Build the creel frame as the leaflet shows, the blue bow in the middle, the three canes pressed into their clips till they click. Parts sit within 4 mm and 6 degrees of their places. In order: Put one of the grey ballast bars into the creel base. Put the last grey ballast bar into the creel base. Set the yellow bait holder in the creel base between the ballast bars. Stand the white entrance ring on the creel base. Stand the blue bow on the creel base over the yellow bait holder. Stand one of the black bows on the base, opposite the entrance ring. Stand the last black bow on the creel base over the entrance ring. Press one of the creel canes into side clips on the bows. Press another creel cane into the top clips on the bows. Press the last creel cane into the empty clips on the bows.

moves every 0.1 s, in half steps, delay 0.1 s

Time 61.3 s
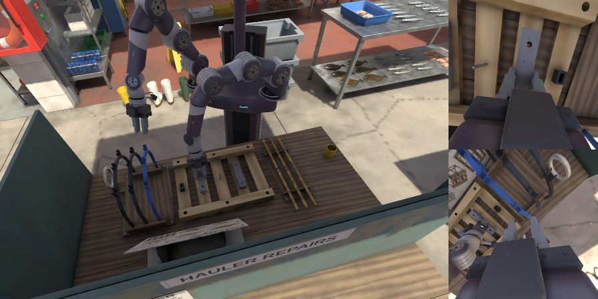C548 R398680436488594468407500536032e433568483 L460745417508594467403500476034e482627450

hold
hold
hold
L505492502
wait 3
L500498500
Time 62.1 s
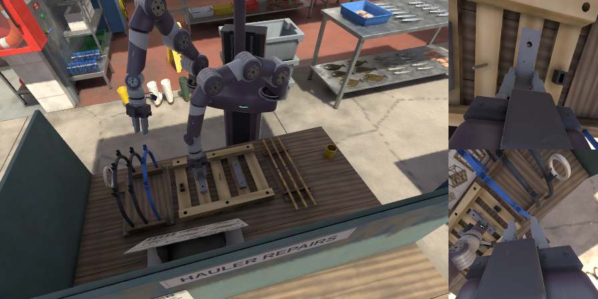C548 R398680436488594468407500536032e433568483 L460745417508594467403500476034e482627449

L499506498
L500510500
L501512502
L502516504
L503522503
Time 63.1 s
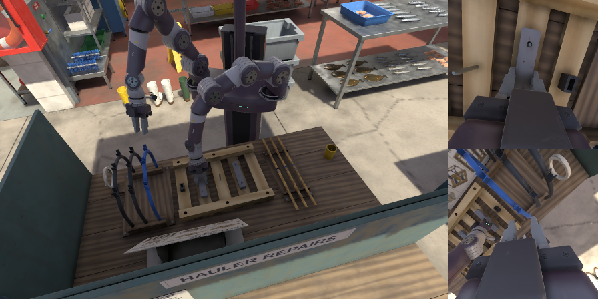C548 R398680436488594468407500536032e433568483 L460755416508594467403500476034e481638449

L503496503
hold
hold
L503502501500500500520
hold
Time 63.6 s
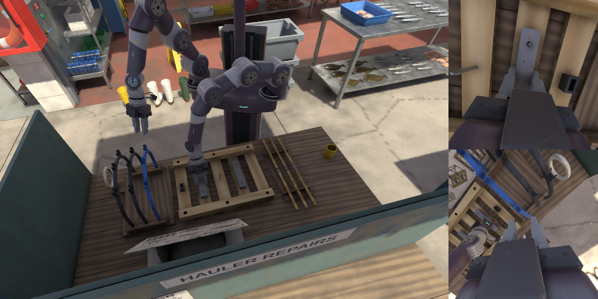C548 R398680436488594468407500536032e433568483 L460756416509594467403500476034e481638449

hold
L503498501
L502490504
L500476509
L500460515
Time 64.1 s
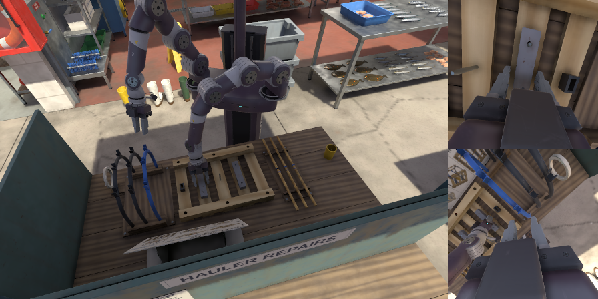C548 R398680436488594468407500536032e433568483 L460755417509594467403500476054e481638449

L501444517e494442507
L499432516500500500496
L498430514
L501440513
L502458510
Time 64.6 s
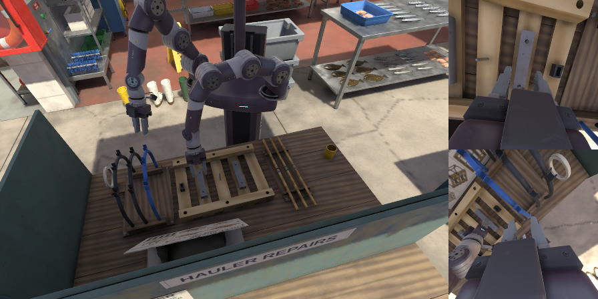C548 R398681436488594468407500536032e433568482 L459739420508594466403500476050e480623452

L502474505
L502488504
hold
hold
hold
L503496501
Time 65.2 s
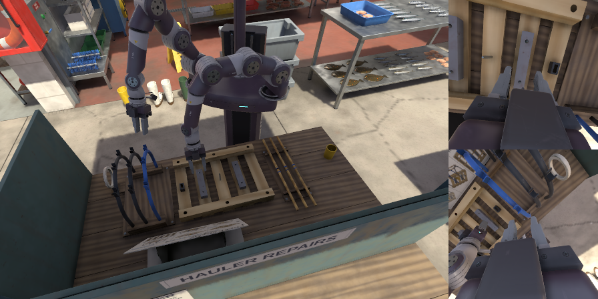C548 R398680436488594468407500536032e433568482 L459735421509594467403500476050e481618453

R503488501e500492500 L503488501e499490498
R503472501e500476500 L503472501e499474498
R503456501e501462502 L503458501e502460499
R503448503e502456504 L503448501e503452501
R503448503e502456504 L503450503e502454499
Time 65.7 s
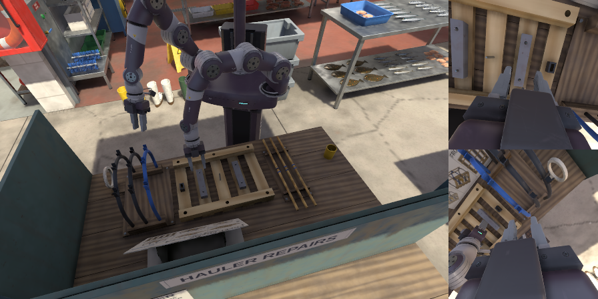C548 R398674436488594468407500536032e433563483 L458728421508594467403500476050e481612453

R503454501e500458500 L503456503e500458500
R503466501e493464494 L503466501e497468499
R503482501e491478491 L502482499e497482497
hold
hold
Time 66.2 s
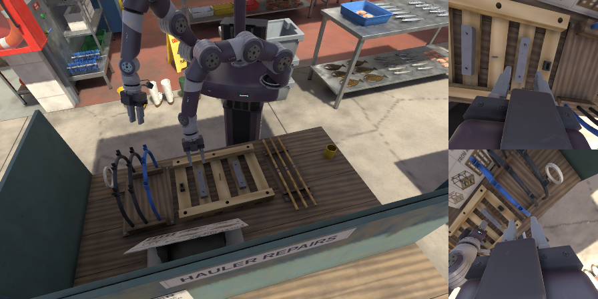C548 R398665436488594468407500536032e433553483 L459719421509594467403500476050e481602453

hold
hold
hold
B497494504
B491482513
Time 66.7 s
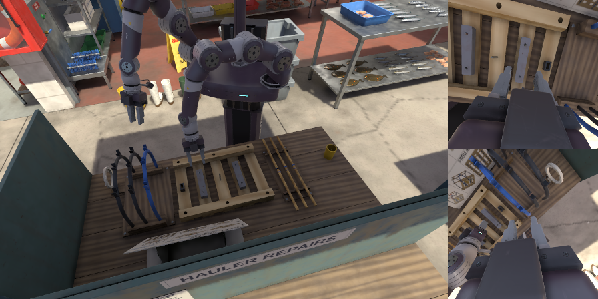C548 R398665436488594468407500536032e433553483 L459719421509594467403500476050e481602453

B484468524
B480458532
R490500511 B477452536
B477451536
L502500499 B479457532
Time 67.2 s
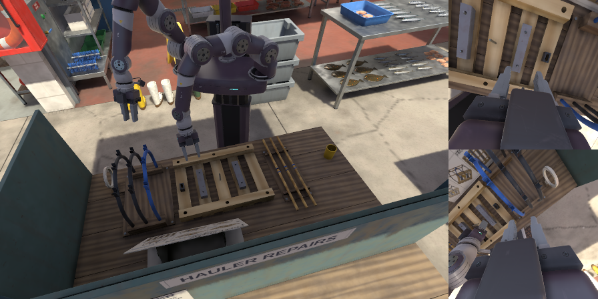C548 R389665440491594467403500526032e421553489 L451719432512594468406500466050e472602464

B484467525
B490480516
hold
hold
hold
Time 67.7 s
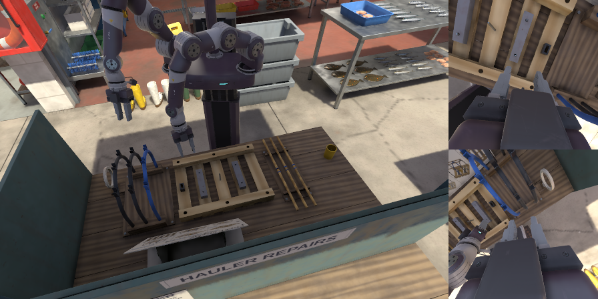C548 R384665442494594467402500519032e411553493 L446719437514594468408500460050e463602472

hold
hold
hold
hold
hold
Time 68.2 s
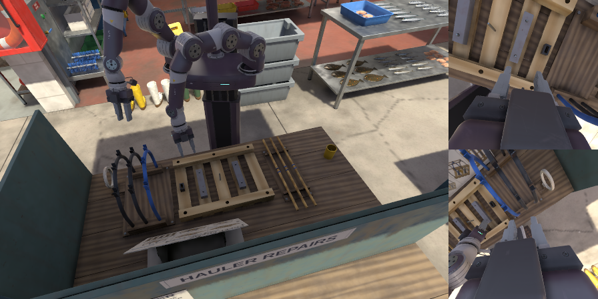C548 R383665441494594467402500519032e410553493 L446719437514594469408500460050e463602472

hold
hold
hold
hold
hold
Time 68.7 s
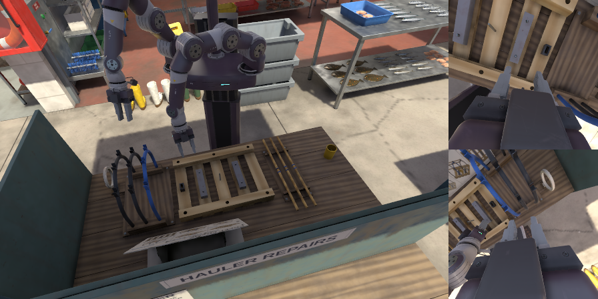C548 R384665441493594467402500519032e410553493 L446719437514594469408500460050e463602472

R494498481494500501512 L518496487500500500535
R481500458486498502500 L537492470503500501500
R466502434478498505500 L557488452504500500500
R449502418474500510500 L573486438506500499500
R429502416472504515500 L581486432506500499500
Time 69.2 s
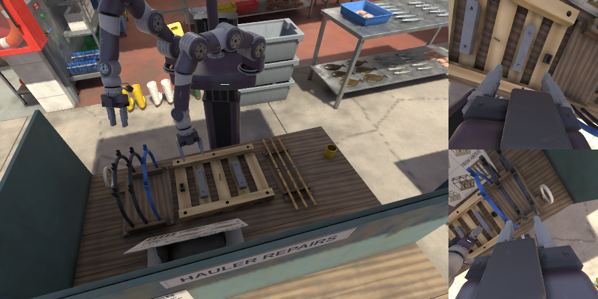C548 R378666431492590456402500518044e407556489 L455718429514595471408501460085e468601466

R412504428475506522500 L587488434504498500500
R399508447482510528500 L591488439504498500500
R396516470492514530500 L592488442504500500500
R410536499506516523500 L594490446503500503500
R430558525519516513500 L598494449502500504500
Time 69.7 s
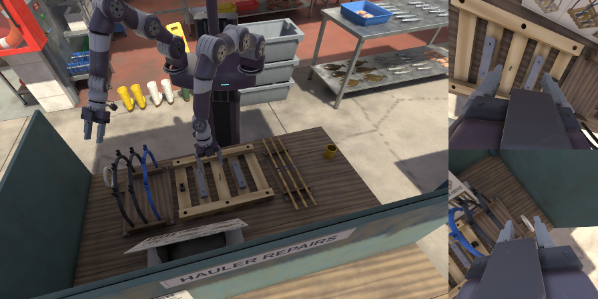C548 R354671416471579447405483527044e397567479 L479715411513596477408503460085e485597452

R465570538528510498500 L600494450500500504500
R493572543529506487500 L597494453496502506500
R506562541526504484500 L588496462495502509500
R508552538523500483500 L578496469495502509500
R510552533518498481500 L577494471494502507500
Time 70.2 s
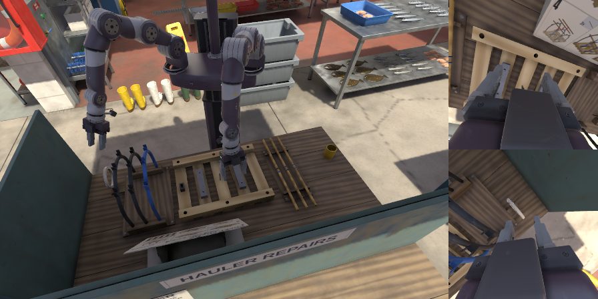C548 R348690425473591469406482529044e390579474 L504714399506597476408496461085e506596443

R514570520512498477500 L587494469493502508500
R514578507507496477500 L600494470489502509500
R510562498501496482500e470554483 L607494473486502508500e551502496
R506538495498496490500 L609494479488502508500
R504516498 L612494491487502506500
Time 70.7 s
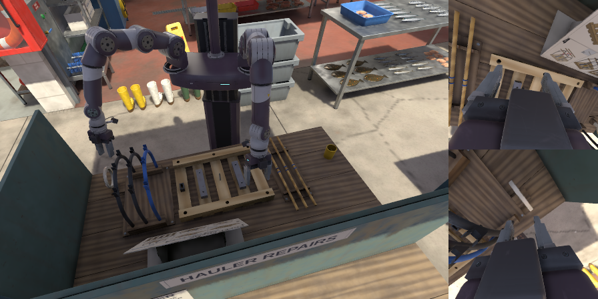C548 R351707428493597476403499525044e382592470 L529713390498594467408485464085e527595439

R503502501 L612498504491502504500
L612498510491500500500
L610502520493500499500
L607504528494500496500
L604506536496498495500
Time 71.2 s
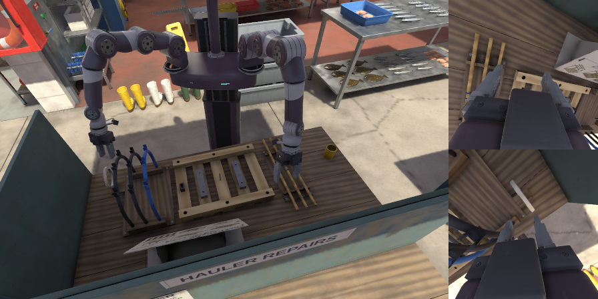C548 R351709427493597475403499524044e381594469 L559713393495591459408480467085e550597442

L601508544499496494500
L599510549501498493500
L596510555501498493500
L592512562503496492500
L590514567503496492500
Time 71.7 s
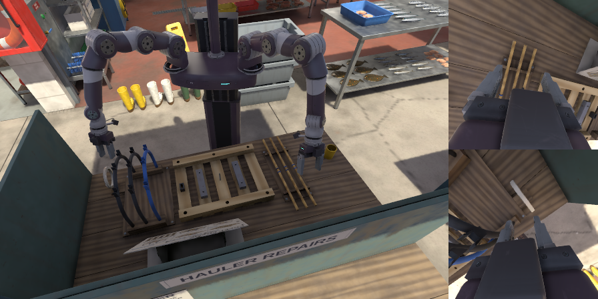C548 R351709427493597475403499524044e381594469 L586716405500591459407484466085e569599451

L587514570504498494500
L582516575504498494500
L579516581504496494500
L572518586506496493500
L567520588506498493500
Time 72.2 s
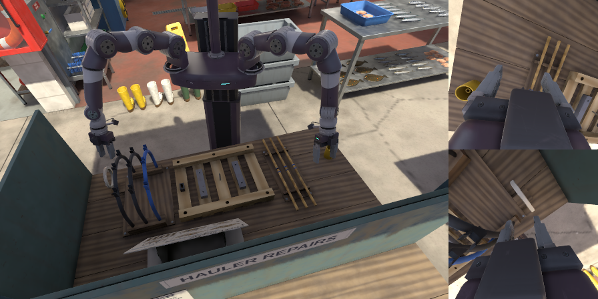C548 R351709427493597475403499524044e381594469 L609721426506592462408490463085e584603463

R499500503499500498500 L563520590504498494500
L558522592505496496500
R499498503 L554524594506496495500
L551524593506498495500
L547524593505498496500
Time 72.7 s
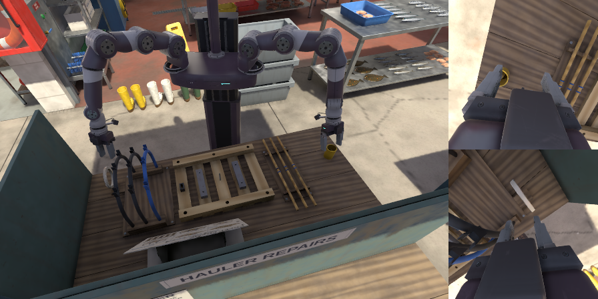C548 R351709427494597475403500524044e381595469 L625728450511593466408496461085e596608479

L540522583505498496500
L531514563
L518508540503498497500
L509502520
hold
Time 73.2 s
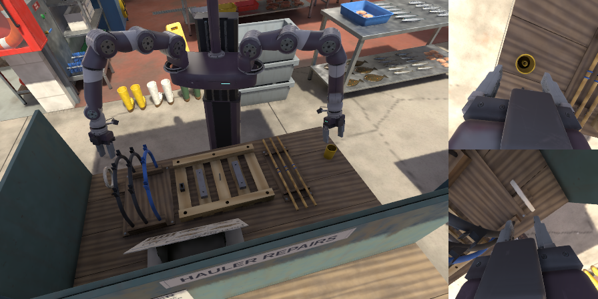C548 R351709427494597475403500524044e381595469 L634732467514594468408500460085e602613492

hold
hold
hold
L496500502
hold
L496498502
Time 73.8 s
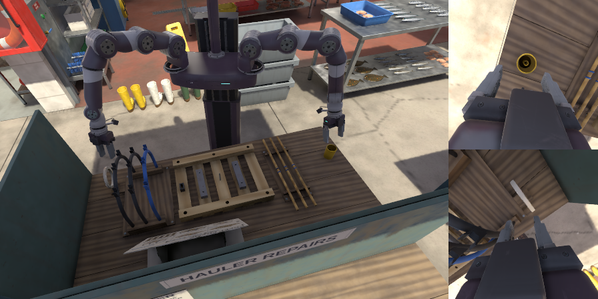C548 R351709427494597475403500524044e381595469 L634732467514594469408500460085e602613492

hold
hold
hold
L500514496
L499530489
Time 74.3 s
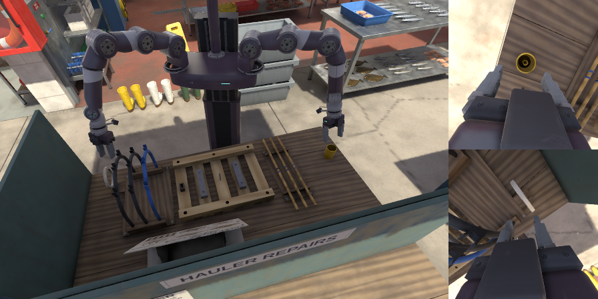C548 R351709427494597475403500524044e381595469 L633733467514594469409500460085e602613492

L500546485
L502558479
L505560478
L507554481
L505540487
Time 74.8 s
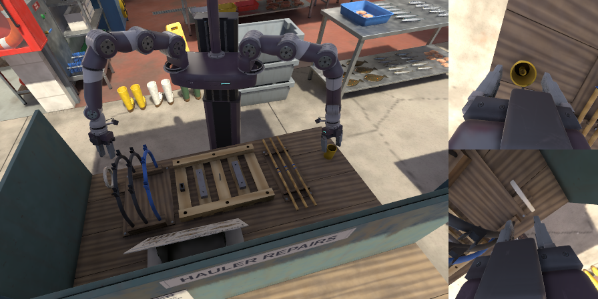C548 R351709427494597475403500524044e381595469 L634747462514594469408500460085e602627489

L505528491
L504514498
L503502501
hold
L498498501500500500464
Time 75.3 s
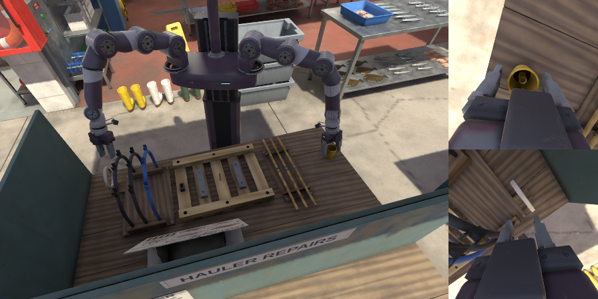C548 R351709427494597475403500524044e381595469 L635753460514594469408500460085e601635488

hold
L499498503
hold
hold
L501498502500500500495
hold
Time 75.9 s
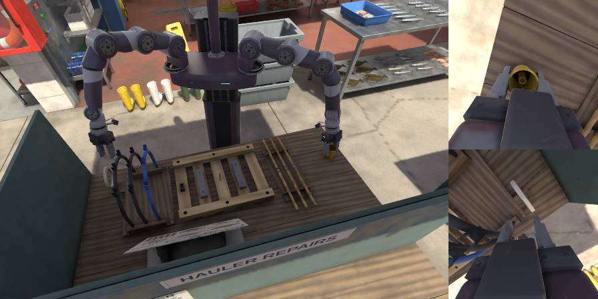C548 R351709427494597475403500524044e381595469 L635753460514594469408500460053e600635488

hold
hold
L488484499
L476470496
L462468493
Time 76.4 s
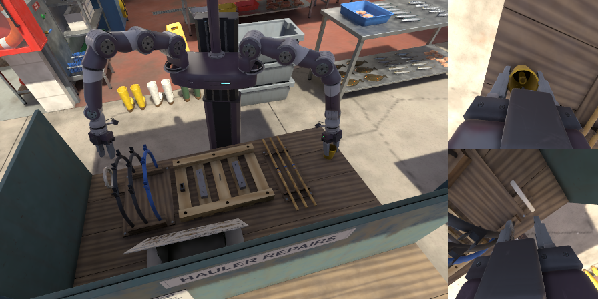C548 R351709427494597475403500524044e381595469 L634752460514594469408500460052e600634487

L444472488498502501500
L428470482498504501500
L411468479500504500500
L401466477500504500500
L399466476
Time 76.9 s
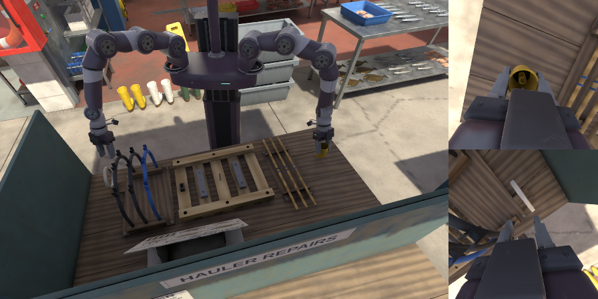C548 R351709427494597475403500524044e381595469 L618744455514594469408500461052e595622481

L399468476499504503500
L399468476
L398468474498504501500
L398470474498506501500
L398472474
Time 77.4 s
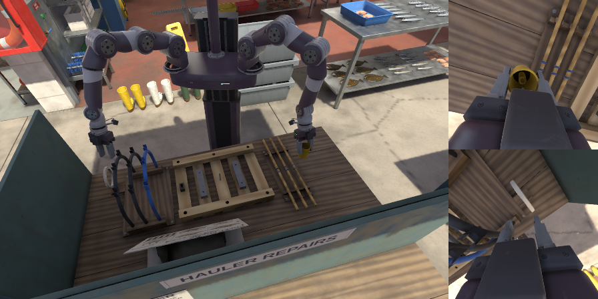C548 R351709427494597475403500524044e381595469 L591735449513594468407501464052e581611469

L397474472499504503500
L395476473499504503500
L394478474498504501500
L395482473498504501500
L397486472499504503500
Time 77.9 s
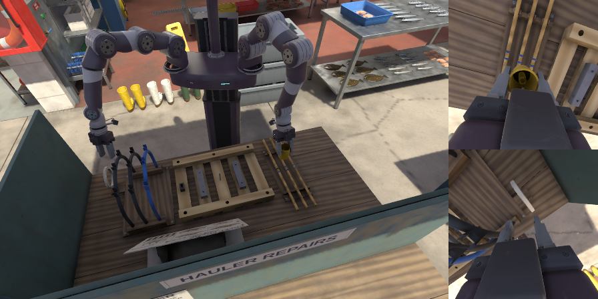C548 R351709427494597475403500524044e381595469 L563728442512594468406501467052e559605456

L397488472499504503500
L395490473499504503500
L395492471499506503500
L395494471
L395496473499504503500
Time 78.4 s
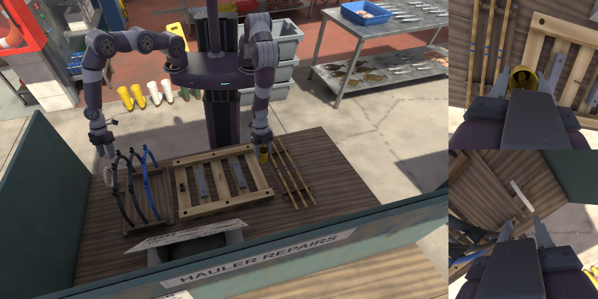C548 R351709427494597475403500524044e381594469 L535725435511594468405501470052e529602448

L395498473499504503500
L395500471499504503500
L397500472499504503500
L397500472499504503500
L400502473499504503500
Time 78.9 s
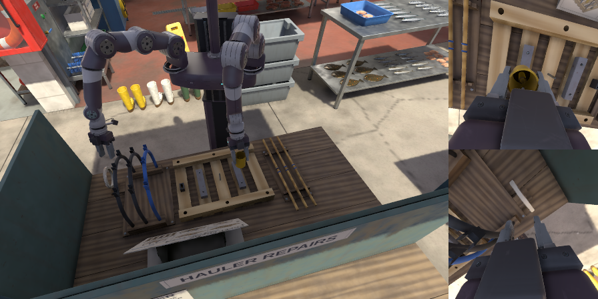C548 R351709427494597475403500524044e381594469 L507725428510594468404501473052e503602449

L410504477499504503500
L427508480
L452516487499502503500
L475522494
L490514498
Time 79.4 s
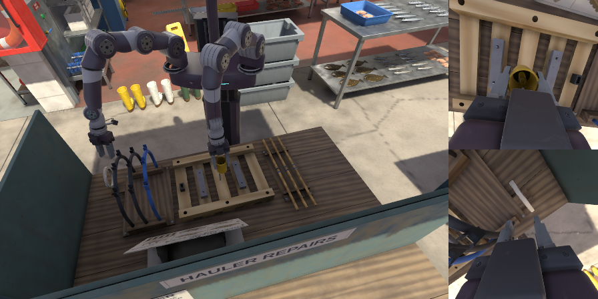C548 R351709427494597475403500524044e381594469 L486728422509594467403501476052e487605452

L498504501
hold
L503498501
hold
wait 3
L503498503
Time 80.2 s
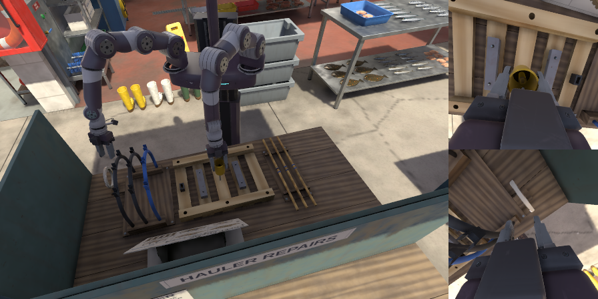C548 R351709427494597475403500524044e381594470 L485730421508594467403500476052e486607451

L505500502
L505500502
hold
hold
L499508503
L496518502
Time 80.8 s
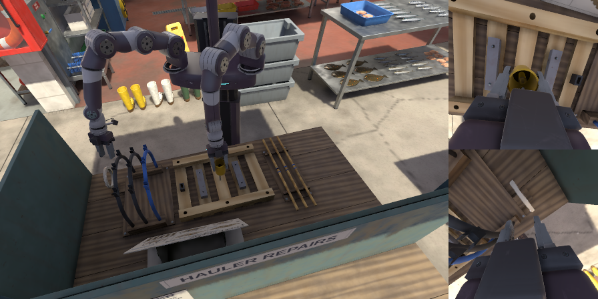C548 R351709427494597475403500524044e381594470 L485730421508594467403500476052e487608451

L496522502
L499522503
L502530504
L503538501
L503542501
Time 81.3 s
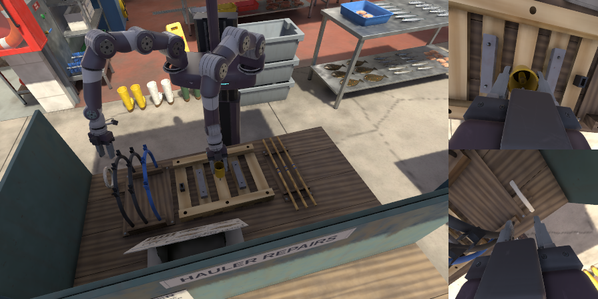C548 R351709427494597475403500524044e381594469 L484737421508594467403500476052e485614451

L503542503
L503538503
L503530503
L503520503
L503510501
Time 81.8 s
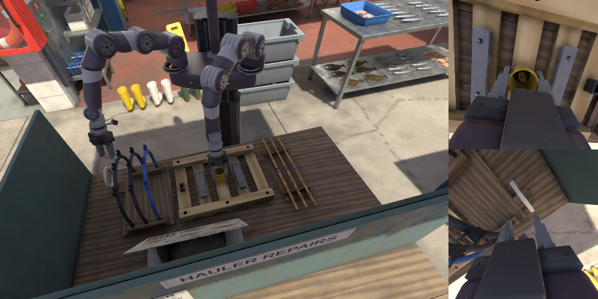C548 R351709427494597475403500524044e381594470 L484748421508594467403500476052e485625450

L503504503
hold
hold
R500504500500494500500 L503502503500500500523
R497510497500486500500 L502500504
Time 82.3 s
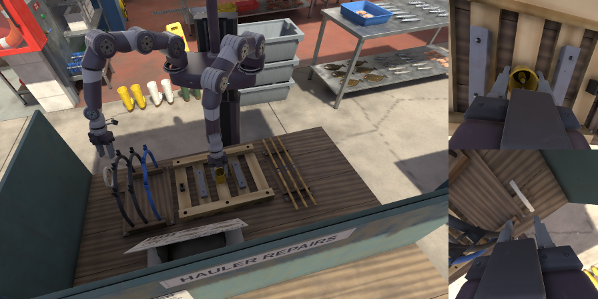C548 R351709427494597475403500524044e381594469 L484749421508594467403500476052e485626450

R491516495500476500500 L499480507
R488520492500468500500 L500458515
R486524493499466503500 L513442523500504500500
R486526493499464503500 L529432526500508500460
R487528491498464501500 L551428525500512500460
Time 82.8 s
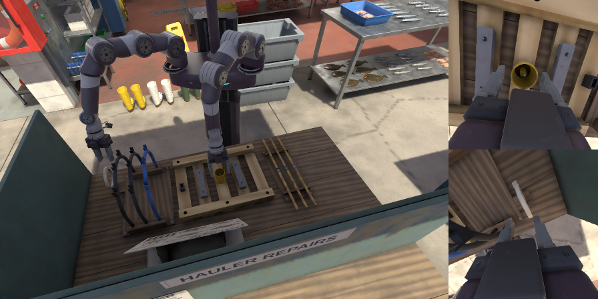C548 R348714425500597474400500501044e377602469 L485742424508594466403500477075e485619452

R491534489500468500500 L570428523500516500471
R496548486500478500500 L582436526502518499500
R501558484498488501500 L588448528502518499500
R505552487 L595460529499518498500
R505536491499500503460e503526497 L598470532499520498500e595474486
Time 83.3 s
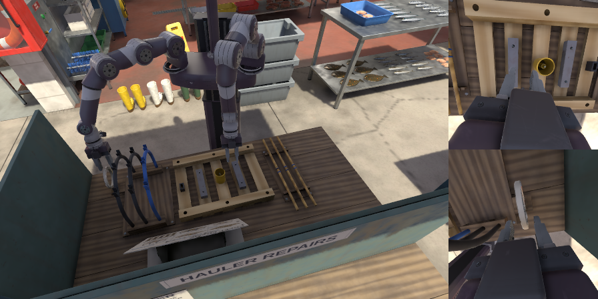C548 R345727422507597475403501476044e375618468 L502724431502594466400499492032e502601452

R503518497499502503460 L601478533499518498500
R502504499500502500461 L603486532501518497500
L602492535502518499500
L602494535500518500500
L603496534499518498500
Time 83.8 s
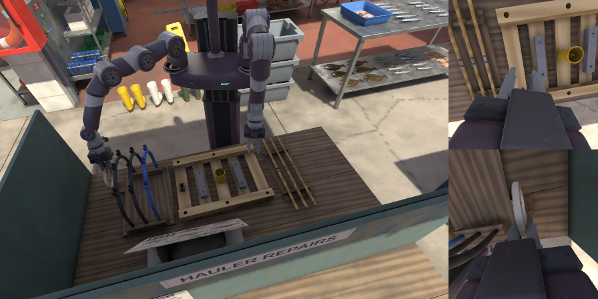C548 R346732420506597475403500476016e375624467 L528719439496594466401499510032e532596450

L602500535501516497500
L602500535501516497500
L601500533499518498500
L598500532499518498500
L591500531502514499500
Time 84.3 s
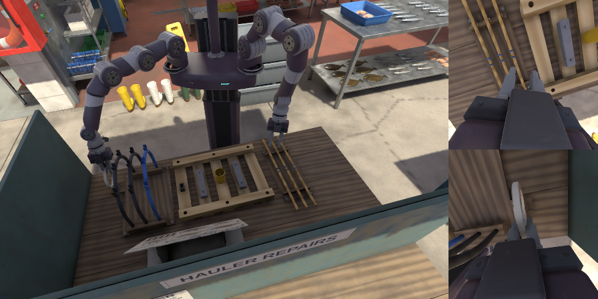C548 R346732420506597475403500476016e375624467 L555719447490594466404500527032e565595462

L571500525502510499500
L547500516501508497500
L524498509
L508498503
hold
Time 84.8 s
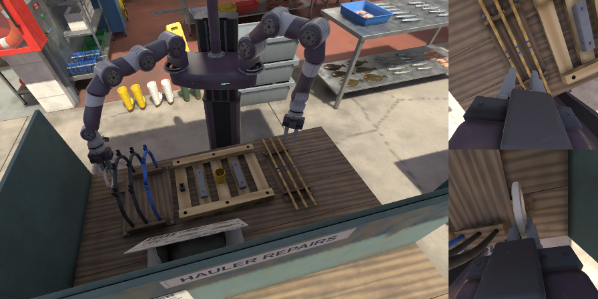C548 R346732420506597475403500476016e375624467 L571719452487594468407500536032e578595472

hold
hold
hold
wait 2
R503498501 L499500503
hold
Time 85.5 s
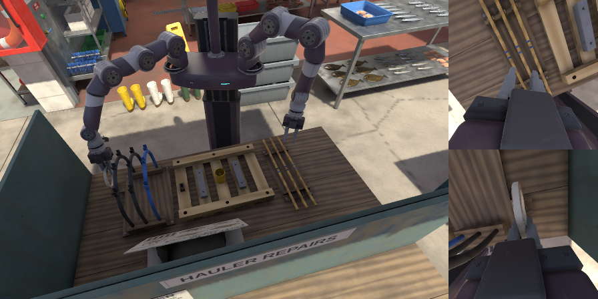C548 R346732420506597475403500476016e375624467 L571719452488594468407500536032e578595472

hold
hold
R501476502
R502456504
R501444508 L501498502
R501442517
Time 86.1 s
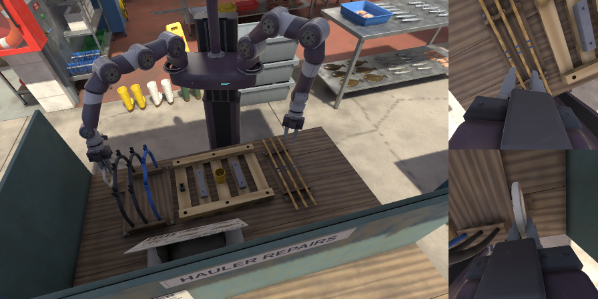C548 R346727420506597475403500476016e375619467 L570719452488594468407500536032e578595471

R502440528
R501440537
R502432548
R502420558
R503412565
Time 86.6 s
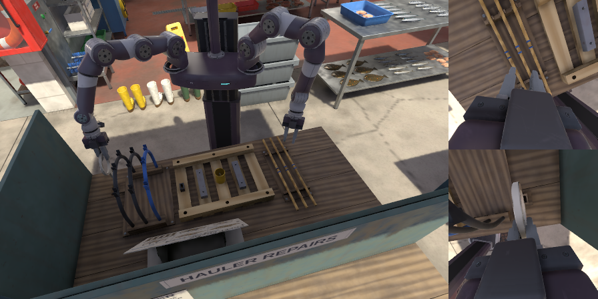C548 R346711428506597474403499477016e375601472 L571719452488594468407500536032e578595471

R504410566
R511410568
R519412566
R535416563
R553424557
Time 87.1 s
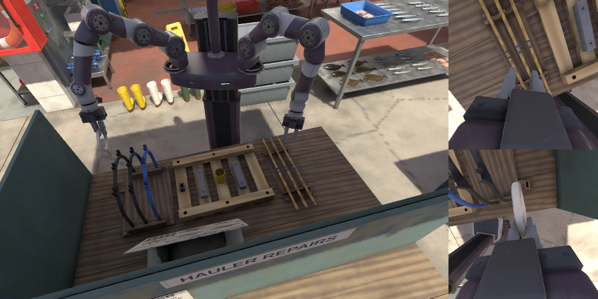C548 R348687445505596474403499477016e379576485 L571719452488594468407500536032e578595471

R570436547
R587448537
R600466522
R609480512
R611492502
